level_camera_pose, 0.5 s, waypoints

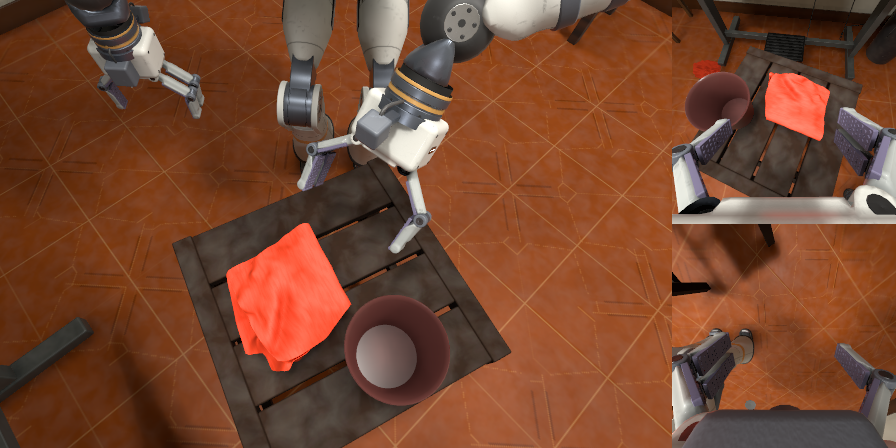R -297 532 473, 1 100 4, -100 0 5, 120. L 24 423 209, -40 79 -47, -76 0 65, 120. Camera 1029, 1 91 42, 100 -2 0
R426633368501600504400500505120 L506606302460579453424500565120

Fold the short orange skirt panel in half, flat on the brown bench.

done
